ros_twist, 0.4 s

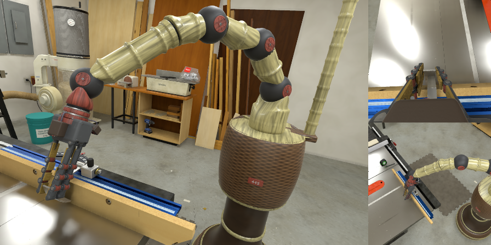R 718 -494 939, 45 0 -89, 0 -100 0, 34. Camera 1010 -64 1277, -90 -31 -30, -36 93 11

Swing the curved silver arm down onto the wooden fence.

twist: {linear: {x: 0.001, y: 0.000, z: 0.000}, angular: {x: 0.00, y: -0.01, z: 0.00}}
gripper: {position: 0.064}
